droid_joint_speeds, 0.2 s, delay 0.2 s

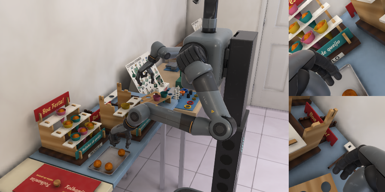R joints 13 64 -33 137 45 -72 41, 450 -173 184, -18 0 -98, 92 35 -17, 55, tips 17 11 123, 27 82 125, 6 83 125, -13 40 66. L joints -41 20 -3 136 13 -56 9, 343 327 69, 0 -1 -100, -100 -3 0, 46, tips 16 -15 124, 26 -78 125, 6 -78 125, -13 -40 67. Torso joints 742. Base. Camera -256 1287 837, 40 -81 -42, -90 -44 -1

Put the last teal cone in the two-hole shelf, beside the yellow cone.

[-1.28, 0.39, 0.64, 0.05, -0.36, 0.96, -0.20, 0.42, 0.000, 0.000, 0.000, 0.000, 0.000, 0.000, 0.000, 0.000, 0.000, 0.000, 0.000, 0.000, 0.00, 0.00, 0.00, 0.00, 0.01, 0.00, 0.00, 0.51, 0.000, 0.000, 0.000, 0.000, 0.000, 0.000, 0.000, 0.000, 0.000, 0.000, 0.000, 0.000, 0.000, 0.000, 0.000, 0.00]
